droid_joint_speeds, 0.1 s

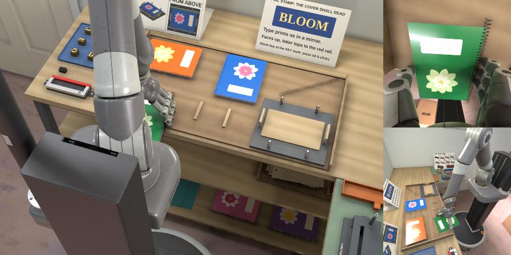R joints -25 39 -5 129 10 14 85, 428 130 30, 0 -1 -100, 16 -99 1, 150, tips 0 -88 176, 30 85 178, 0 85 178, -30 85 178. Torso joints 823. Base. Camera -464 -345 1303, 56 20 -81, 32 -95 -1

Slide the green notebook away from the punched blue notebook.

[-0.10, -0.01, -0.06, 0.04, 0.35, 0.01, 0.39, 0.11, 0.000, 0.000, 0.000, 0.000, 0.000, 0.000, 0.000, 0.000, 0.000, 0.000, 0.000, 0.000, 0.000, 0.000, 0.000, 0.00]
